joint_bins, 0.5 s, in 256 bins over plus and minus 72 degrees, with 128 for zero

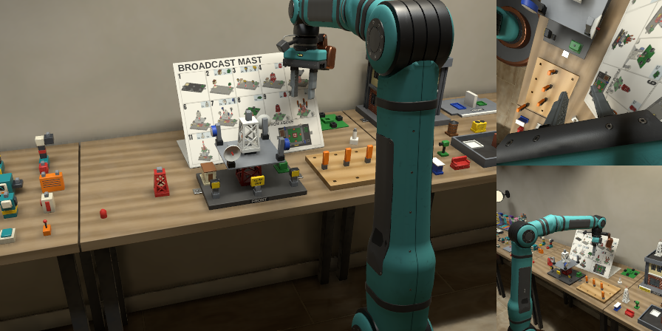R joints 0 6 95 3 89 48, 680 12 200, -18 6 -98, 74 66 -9, 43. Camera -605 434 707, 86 -18 -48, -21 -98 0

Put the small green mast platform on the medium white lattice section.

146 138 122 146 126 175 99
